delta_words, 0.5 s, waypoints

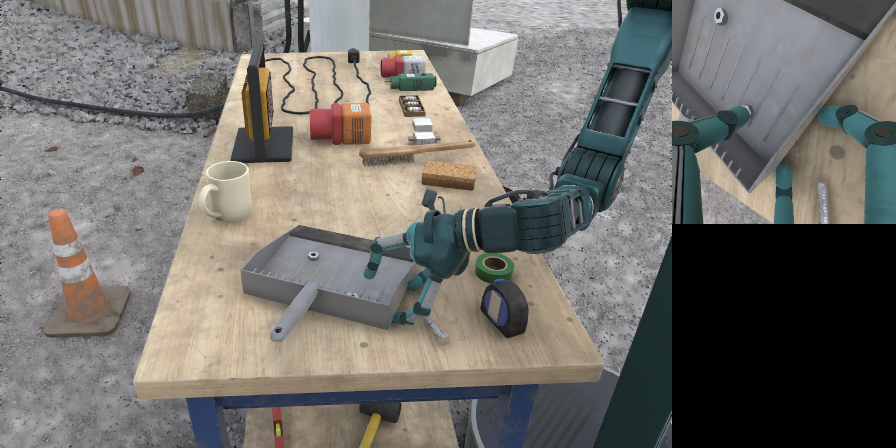R 87 569 688, -48 85 19, 80 52 -30, 76, tips 0 -47 153, 40 23 152, -40 23 152. Camera 598, -1 55 84, 100 1 0

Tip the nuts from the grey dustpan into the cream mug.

R down 1 tipaway 0 close 26t500517502i490494500m510494500
